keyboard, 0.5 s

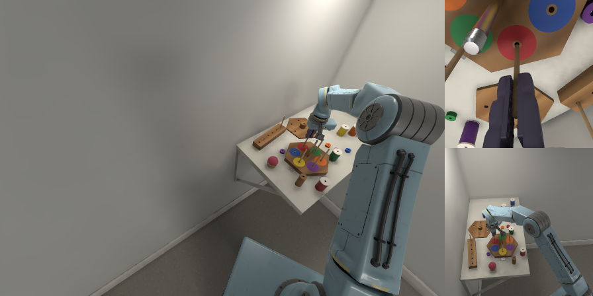R 392 549 546, 0 100 1, -100 0 2, 4. Base. Camera 655, 0 76 65, 100 0 0

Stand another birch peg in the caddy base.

> f18 x4
